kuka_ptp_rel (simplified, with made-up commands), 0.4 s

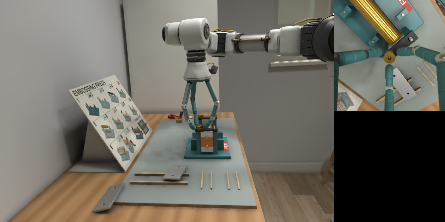R joints 96 52 -83 114 -87 97 143, 452 -162 120, 0 0 -100, -15 99 0, 29, tips 0 -21 199, 18 11 199, -18 10 200. Torso joints 278. Base. Camera 556 721 379, -1 -97 -23, -100 2 -6

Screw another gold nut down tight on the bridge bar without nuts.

PTP_REL {A1 -0.16, A2 -0.06, A3 0.58, A4 0.01, A5 0.05, A6 0.52, A7 -48.33}
GRIP(30.0)
SET_torso({t1 -1.4})
